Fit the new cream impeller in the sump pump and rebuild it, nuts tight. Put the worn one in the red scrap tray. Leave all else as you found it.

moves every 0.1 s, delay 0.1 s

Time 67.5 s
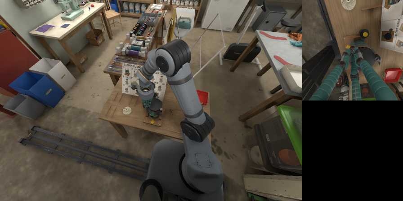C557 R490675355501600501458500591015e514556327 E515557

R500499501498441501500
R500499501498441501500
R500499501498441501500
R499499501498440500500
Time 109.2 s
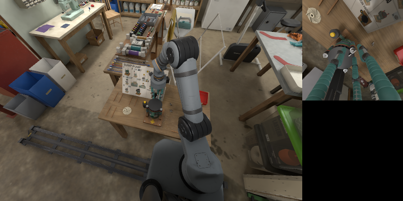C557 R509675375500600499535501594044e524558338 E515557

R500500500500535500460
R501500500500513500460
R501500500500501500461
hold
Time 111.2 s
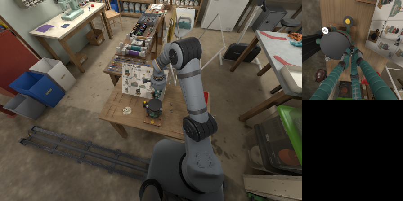C557 R509675375500600500433500574015e526559338 E515557

R500498500500442501500
R500498499500443501500
R500498499499442501500
R500498499499442501500
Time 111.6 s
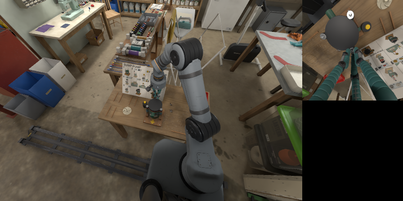C557 R509675375501600500400501498015e527559337 E515557

R500498498499442501500
R500497498499443501500
R501497498499442501500
R501497498499442501500
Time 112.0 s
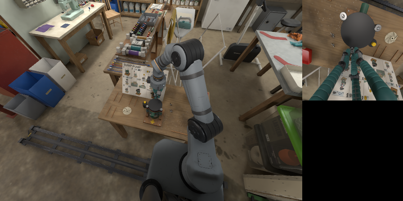C557 R509675375500600501436501423015e529560336 E515557

R501497498499443500500
R502497498499443500500
R502497498499443500500
R502497498499443500500
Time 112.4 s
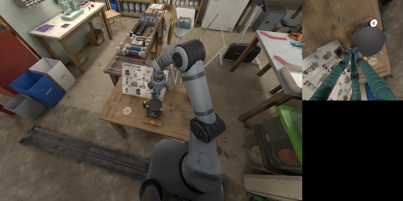C557 R509675374500600501516501401015e530560336 E515557

R503496499499442500500
R503496499499443500500
R503496499499446500500
R503496500499466500500
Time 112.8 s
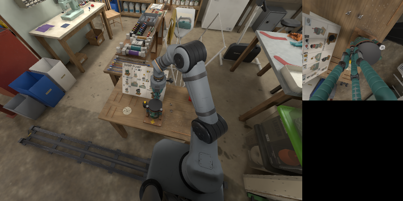C557 R509674374500600500585500447015e531561336 E515557

R502499500
hold
hold
R502497500
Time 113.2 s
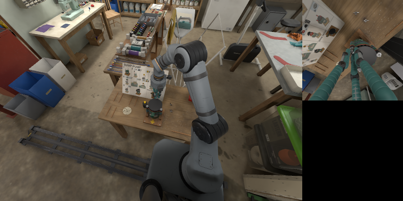C557 R509674374500600500594500465015e531561336 E515557

R503492500
R508487498500503499500
R514486495500508500500
R527488492500515500500
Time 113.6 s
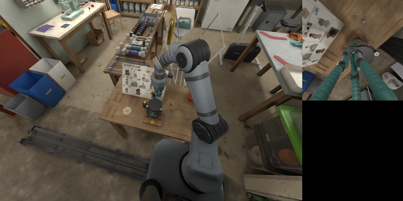C557 R511670374500600500593500463015e532559335 E515557

R539493490500520500500
R549501488499526500500
R553510487499530500500
R550521490499532499500
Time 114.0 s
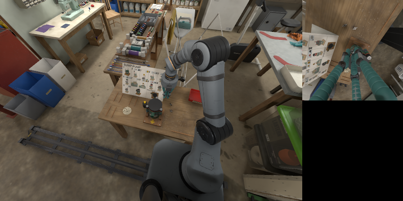C557 R528668370500600500576500434015e543554330 E515557

R543532494500532499500
R534544499500532499500
R528552503500531499500
R525555504500531499500
